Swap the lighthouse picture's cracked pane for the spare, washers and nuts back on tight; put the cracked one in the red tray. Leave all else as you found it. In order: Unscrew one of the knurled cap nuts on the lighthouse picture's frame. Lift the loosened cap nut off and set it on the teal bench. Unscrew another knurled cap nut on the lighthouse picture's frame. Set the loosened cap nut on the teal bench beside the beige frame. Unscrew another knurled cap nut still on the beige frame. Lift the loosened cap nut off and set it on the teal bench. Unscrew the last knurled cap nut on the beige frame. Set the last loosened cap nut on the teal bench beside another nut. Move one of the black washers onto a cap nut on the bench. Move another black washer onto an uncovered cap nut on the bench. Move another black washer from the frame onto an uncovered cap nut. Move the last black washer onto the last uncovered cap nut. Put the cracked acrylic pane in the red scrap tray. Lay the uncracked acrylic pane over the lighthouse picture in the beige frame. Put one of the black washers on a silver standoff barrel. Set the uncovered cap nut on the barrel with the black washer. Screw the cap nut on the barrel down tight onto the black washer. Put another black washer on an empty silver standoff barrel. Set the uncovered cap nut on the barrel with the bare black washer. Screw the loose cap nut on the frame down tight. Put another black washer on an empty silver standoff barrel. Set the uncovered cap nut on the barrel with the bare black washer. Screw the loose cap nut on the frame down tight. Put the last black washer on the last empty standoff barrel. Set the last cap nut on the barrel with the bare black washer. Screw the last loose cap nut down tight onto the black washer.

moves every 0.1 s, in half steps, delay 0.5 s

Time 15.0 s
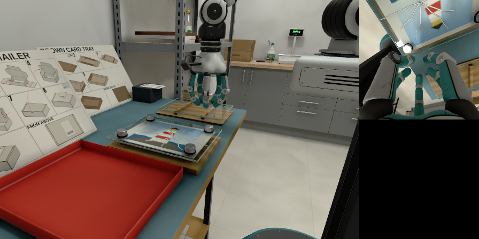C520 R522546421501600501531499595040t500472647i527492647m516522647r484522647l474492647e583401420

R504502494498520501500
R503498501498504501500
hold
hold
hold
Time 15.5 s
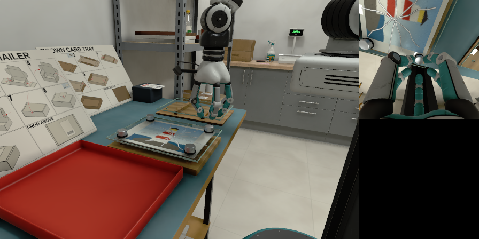C520 R523552411500600501590499544040t500472647i527492647m516522647r484522647l473492647e578403416

R503498501
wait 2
R506526504
R510552506
R507552505
R504536503t500502500i498500500m499499500r501499500l502501500
R503518501t500505500i495501500m497496500r503496500l505502500
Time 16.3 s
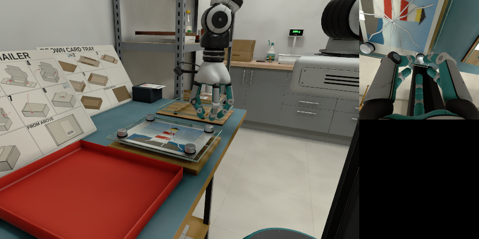C520 R523552411500600500592500540040t500472647i527492647m516522647r484522647l473492647e578403415

R503504501500498500500t500505500i495502500
Rt500505500i495502500m497496500r503496500l505501500
Rt500505500i495502500m497496500r503496500l506501500
Rt500505500i495502500m497496500r503496500l505501500
Rt500506500i494502500m497496500r503496500l506502500
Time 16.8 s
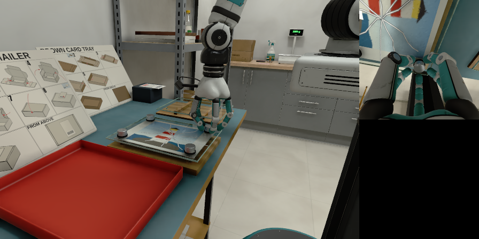C520 R524562411501600500592499540038t500473647i526492647m516522647r484522647l474492647e570408415

Rt500500499i499500500m497495500r503495500l506502500
Ri499500499m500499499r503495500l501501499
R503498501500492500500t500506497i492502496m496494496r503495497l506502496
R503498501500456500500t500512496i486505493m493491494r506492494l511504493
R502498499501418502500t500511496i486505493m493490494
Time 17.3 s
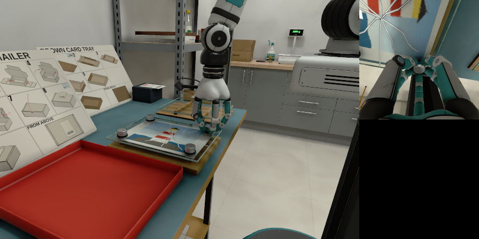C520 R524563411501600500591499541024t500480647i519494647m512516647r488516647l482494647e569408415

R502498499498400501500i486503493m494489494r507492494l512505494
R504496500500396500500t500510495i484503492m493487493r509490493l513505493
R504496500500396500500t500511494i483503491m493485491r509488491l514506492
R504496500500396500500t500512494i482503490m492485491r510488491l515506491
R504496500500396500500
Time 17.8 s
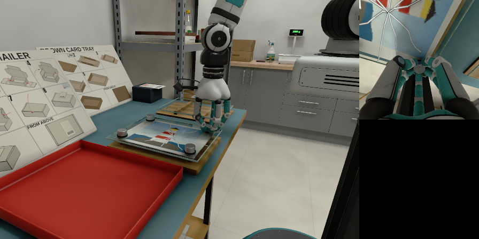C520 R524563411501600500579499561020t500482647i518495647m510516647r489514647l484494647e569408415

R504496500500396500500r509488491
R504496500500396500500t500511494m492485491
R503496501500396500500
R504496503499398498500
R505496502499398498500
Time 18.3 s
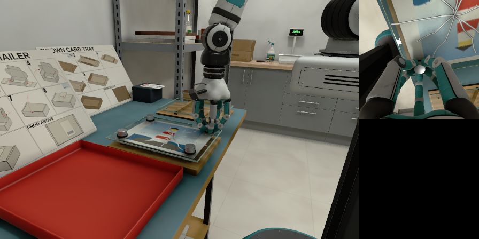C520 R524563411500600501494499600020t500483647i518495647m510516647r490514647l485495647e569408415

R505496502500396500500
R505496502500396500500
R505496502500396500500
R505496502500396500500
R505496502500396500500m493484491r509487491l514505492
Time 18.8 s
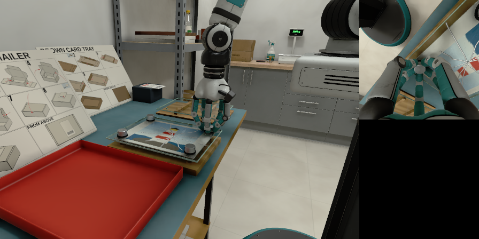C520 R524563411500600500414500551020t500483647i518495647m510516647r490514646l485495646e569408415

R504496503500396500500
R504496503500396500500
R504496503502396499500
R504496503502398499500
R503496501500398500500
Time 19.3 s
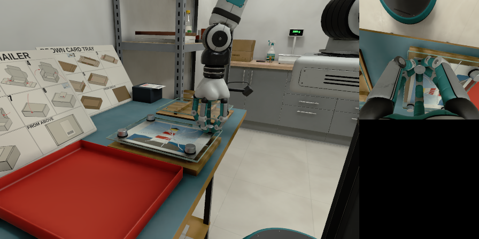C520 R524563412500600500410499456020t500483647i518495647m510516647r490514646l485495647e569408415

R503496501500396500500
R504496503500396500500
R503496501500396500500
R503496501498396501500
R503496501498396501500
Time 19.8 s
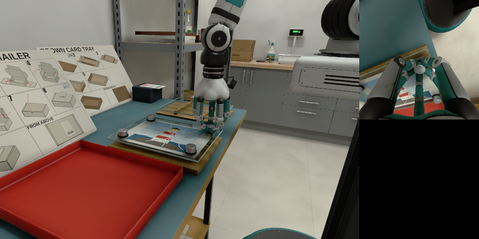C520 R524563412500600500486500401020t500483647i518495647m510516647r490514646l484495647e569408415

R501496502501396502500m494483491l514506492
R501496502501416502500t500506497i490502495m496490495r505493495l508503495
R501496502500458500500t500501500i499500500m500499500r500499500l501500500
Rt500499500i501500500m500501500r499500500l499500500
R500496500500502500500r500501500
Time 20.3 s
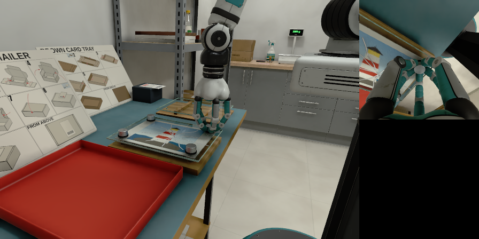C520 R524563411501600500575499434020t500483647i518495647m510516647r490514646l485495647e569408415

R503498501500524500500t500499499i500499499m501500499r500500499l500500499
R503498501500562500500i500499499m501500499r500500499l499499499
R503498501500592500500t500495499i504498499m503503499r497503499l496498499
R503498501501602502500t500493500i506498500m504505500r495505500l492497500
R503498501501604502500t500494500i506498499m503504500l494498500
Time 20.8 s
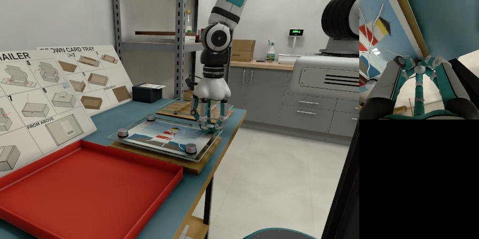C520 R524562412501600500597500476023t500481647i520495648m511518648r489516647l483495647e569408415

R504498500500604500500t500498500i502499500m501501500r498502500
R503498501500602500500
R503498501500602500500
R503498501500604500500
R503498501500604500500
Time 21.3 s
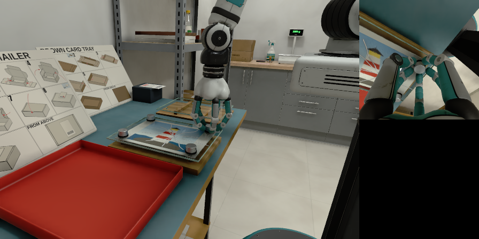C520 R524562412500600500558500419033t500475646i524493647m514521647r486519646l478493646e569408415

R503498501500602500500
R503498501500602500500
R503498501500604500500
R503498501501604502500
R503498501501604502500
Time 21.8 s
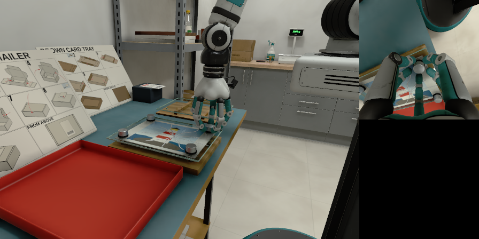C520 R524562412500600500465500406035t500474646i525492647m515521646r485520646l476492646e569408415

R504498500498602501500
R503498501498602501500
R503498501500604500500
R502500499500604500500
R502500499500602500500
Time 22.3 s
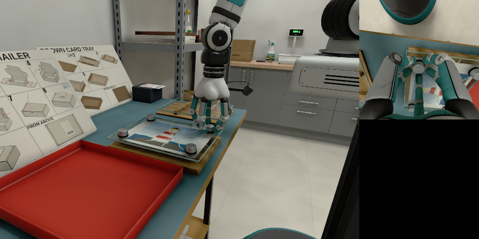C520 R524562412500600501403500477035t500474646i525492647m515521646r485520646l476492646e569408415

R503498501500602500500
R503498501500604500500
R503498501500604500500
R503498501500602500500
R503498501501602502500
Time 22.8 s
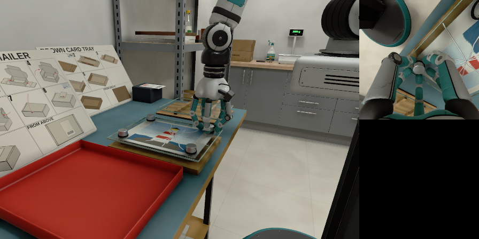C520 R524562411500600500427500568035t500474646i525492647m515521646r485520646l476492646e569408415

R500498500501604502500
R502498499500604500500
R503498501500602500500
R503498501500600500500i499500500m500499500
R503498501500568500500t500504500i496501500m498496500r502497500l503501500
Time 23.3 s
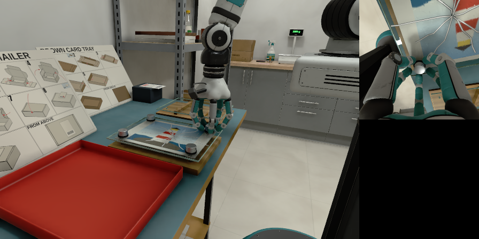C520 R524562411500600500515500599035t500474646i525492647m515521646r485520646l476492646e569408415

Ri495502500l504501500
Rt500504500i495502500m497496500r502497500
Rt500504500i495502500m497496500r503497500l504501500
Rt500504500r502497500l504502500
Rt500501499i496501498m497497498r502498499l503501499
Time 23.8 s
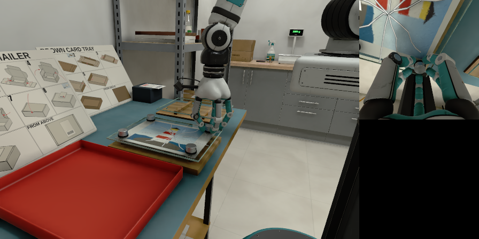C520 R524562411501600500589499546035t500475646i524492647m515520646r485520646l476492646e569408415

R503498501501498502500t500503497i492503495m495493495r504495496l506502496
R503498501500464500500t500504496i491503494m494492494r505494495l507502495
R502498499500422500500t500505497r504494496
R502496499498402501500l506503497
R502494499498398501500t500505498i491503495m495491495r505494496l507503496
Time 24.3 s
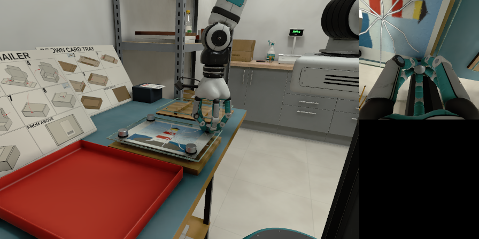C520 R524562412501600500591499542024t500481647i519494647m512517647r488516646l481494646e569408415

R502494499500396500500t500506498i488503494m494489494r507492495l509504495
R502496499500396500500t500507497i488503493m494488493r508492494l510504494
R501496502498396501500
R501494502498396501500i488503494m495488493
R503494501500396500500
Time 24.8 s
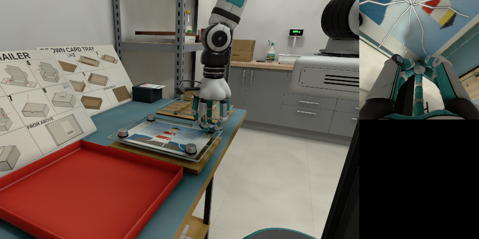C520 R524563412500600500553500585022t500482645i518495646m510516646r488515645l483494645e569408415

R503494501501396502500
R501494502500398500500
R501494502500398500500
R502494499500396500500
R502494499500396500500
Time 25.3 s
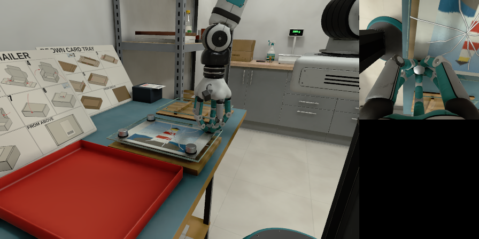C520 R524563411500600500459500591021t500482645i517494645m510516645r489515645l483494645e569408415

R503496501500396500500
R501496502498396501500
R501494502500396500500i488504493m496488494l509505495
R501494502500396500500
R503494501500396500500
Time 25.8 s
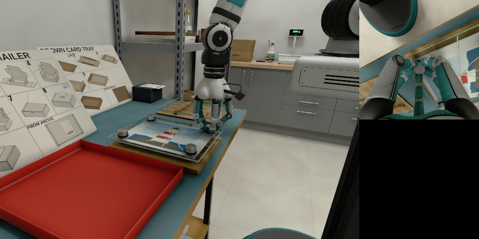C520 R524562411500600500401500516021t500482645i517494646m510515645r489515645l483494645e569408415

R503494501500396500500
R503496501500396500500
R503494501498398501500
R503494501498398501500
R503496501501396502500r506492495l510503495
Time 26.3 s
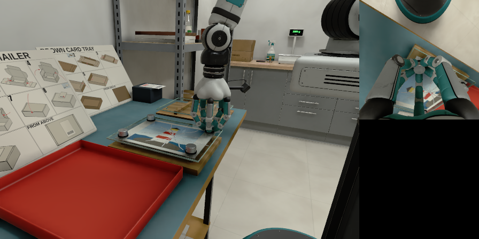C520 R524562412500600500432500427021t500482645i517494646m511515646r489515645l483495644e569408415

R503494501501396502500
R503494501500396500500
R503496501500396500500
R502494499500396500500
R503494501500410500500t500505498i492503496m496492496r504495497l506502497
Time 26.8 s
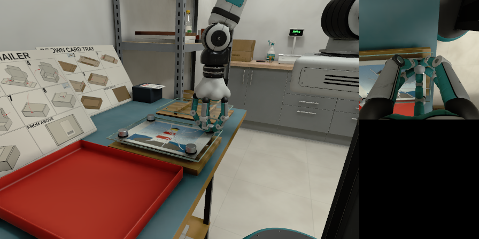C520 R524562412500600500522499403021t500482645i517494646m512515646r490515645l483495644e569408415

R503496501500450500500t500501499i498501499m499498499r501499499l501500499
Rt500499500i501500500m501500500r500501500l499500500
Rm501500500
R503496501500516500500t500499500m501500500r500501500l499500500
R503496501500554500500t500499500i501499500m501500500r500501500
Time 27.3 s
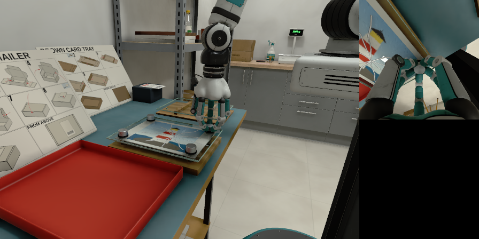C520 R524562411500600500593500464021t500482645i518494646m512515646r489515645l483494645e569408415

R503498501500588500500t500497499i502499499m502502499r498502499l498499499
R503498501500602500500t500498500i502499499l498499500
R503498501500602500500r499500500
R503498501500602500500t500499501i503500501m501502501r499501501l498500501
R503498501500604500500t500498501r499501501l497499501
